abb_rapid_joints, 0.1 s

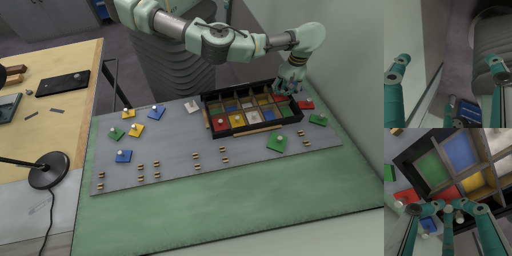R joints 80 -5 -87 48 -133 104 30, 592 46 83, 0 0 -100, -99 17 0, 14, tips 0 -15 146, 14 8 146, -13 8 146. L joints 158 12 -131 131 -60 85 -40, 264 160 353, -12 39 -92, 4 -92 -39, 142, tips 0 82 147, 71 -41 147, -71 -41 147. Torso joints 384. Base. Camera 690 -552 679, -41 33 -85, 75 65 -11
T_ROB_R: MoveAbsJ [80.0,-4.7,-87.5,48.1,-132.5,103.6,30.2], vmax, fine, tool0;
T_ROB_R: g_MoveTo 14.3;
T_ROB_R: Set_thumb [0.0,-14.7,145.9];
T_ROB_R: Set_index [13.6,7.7,146.0];
T_ROB_R: Set_middle [-12.9,8.0,145.9];
T_ROB_L: MoveAbsJ [158.5,12.2,-130.6,131.4,-59.7,85.1,-40.3], vmax, fine, tool0;
T_ROB_L: g_MoveTo 142.1;
T_ROB_L: Set_thumb [0.0,82.0,146.6];
T_ROB_L: Set_index [71.1,-41.0,146.5];
T_ROB_L: Set_middle [-71.1,-41.0,146.5];
Set_torso [384.2];
Set_base [0.0,0.0,0.0];

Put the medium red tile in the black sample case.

T_ROB_R: MoveAbsJ [79.3,-5.2,-87.5,46.9,-132.6,102.8,30.0], vmax, fine, tool0;
T_ROB_R: g_MoveTo 0.0;
T_ROB_R: Set_thumb [0.0,-3.6,140.2];
T_ROB_R: Set_index [-0.8,-1.2,137.2];
T_ROB_R: Set_middle [1.3,0.4,137.9];
